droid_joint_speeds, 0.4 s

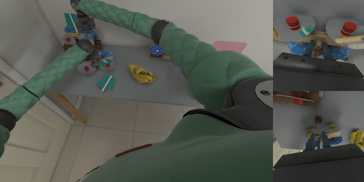R joints 70 22 -67 67 68 -97 -127, 966 -113 204, -4 2 -100, -22 -97 -1, 22. L joints 56 18 -71 88 38 -73 42, 872 -92 97, 44 -19 -88, 39 92 0, 31. Torso joints 805. Base. Camera 130 -33 750, 48 -25 -84, -46 -89 0

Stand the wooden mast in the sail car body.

[-0.05, -0.02, -0.07, -0.07, -0.01, 0.11, -0.03, 0.80, 0.00, 0.00, 0.00, 0.00, 0.00, 0.00, 0.00, 0.72, -0.001, 0.000, 0.000, 0.000]
